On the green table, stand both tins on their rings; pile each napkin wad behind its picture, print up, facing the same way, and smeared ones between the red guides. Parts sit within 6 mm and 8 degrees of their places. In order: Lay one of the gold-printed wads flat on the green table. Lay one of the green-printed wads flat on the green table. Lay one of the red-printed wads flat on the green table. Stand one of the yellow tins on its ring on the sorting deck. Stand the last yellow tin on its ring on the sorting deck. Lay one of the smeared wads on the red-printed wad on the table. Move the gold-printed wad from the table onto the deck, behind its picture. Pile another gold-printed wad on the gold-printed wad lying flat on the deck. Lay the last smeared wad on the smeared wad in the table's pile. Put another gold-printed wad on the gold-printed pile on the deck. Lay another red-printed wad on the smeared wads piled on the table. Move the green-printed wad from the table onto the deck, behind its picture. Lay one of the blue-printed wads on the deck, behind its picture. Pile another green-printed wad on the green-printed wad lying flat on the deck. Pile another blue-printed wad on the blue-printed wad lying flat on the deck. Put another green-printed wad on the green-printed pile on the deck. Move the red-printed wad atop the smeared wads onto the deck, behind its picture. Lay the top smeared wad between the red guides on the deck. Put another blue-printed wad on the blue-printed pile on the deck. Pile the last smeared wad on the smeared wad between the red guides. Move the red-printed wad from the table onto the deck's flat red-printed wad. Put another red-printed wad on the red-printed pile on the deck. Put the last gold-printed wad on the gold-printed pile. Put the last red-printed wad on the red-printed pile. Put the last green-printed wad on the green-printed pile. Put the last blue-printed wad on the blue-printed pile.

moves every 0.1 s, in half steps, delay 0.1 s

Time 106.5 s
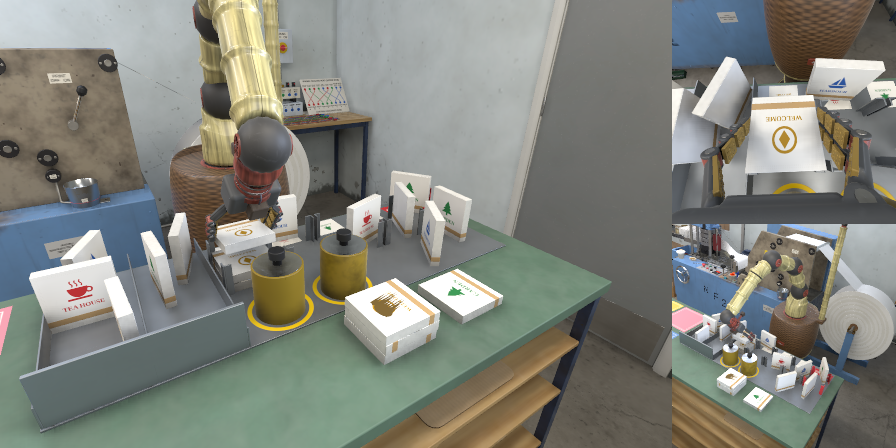C525 R452590422466577554584499554103e446468460

R498540501
R498532501498502501515
R498518504
R500506503
hold
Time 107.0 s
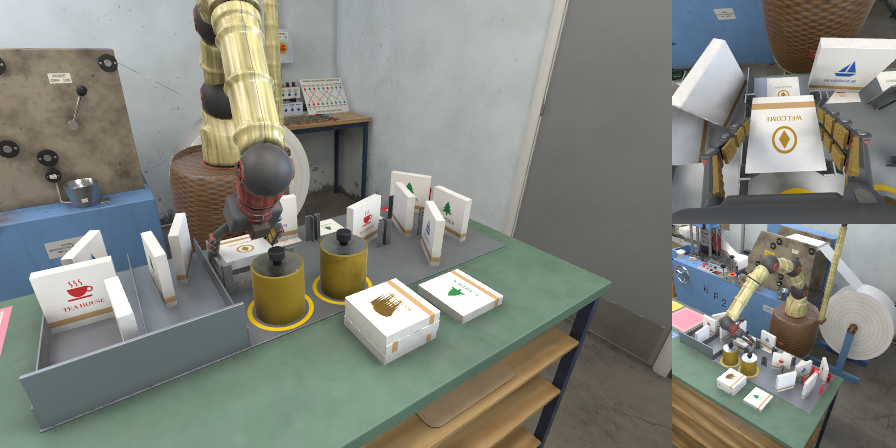C525 R452598422466577554585500553103e447473456

hold
hold
hold
hold
hold
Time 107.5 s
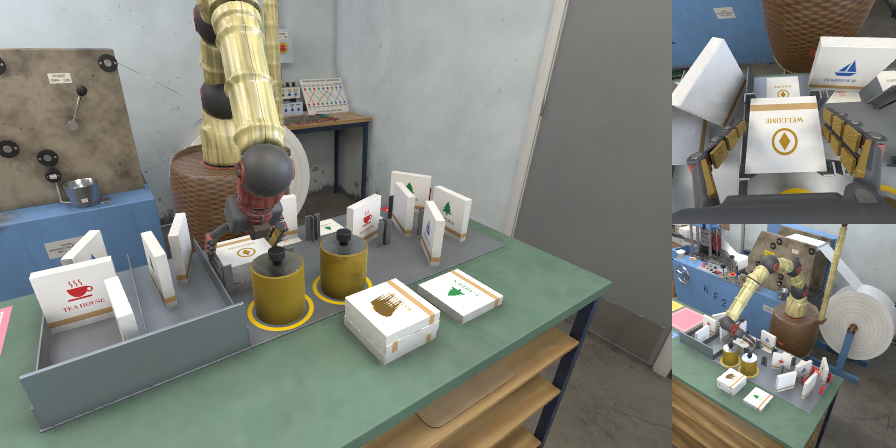C525 R453599422466577554585500553118e447473456

hold
hold
R498498501
R497498500
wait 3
R505484506500498500500
R514470511499498498514
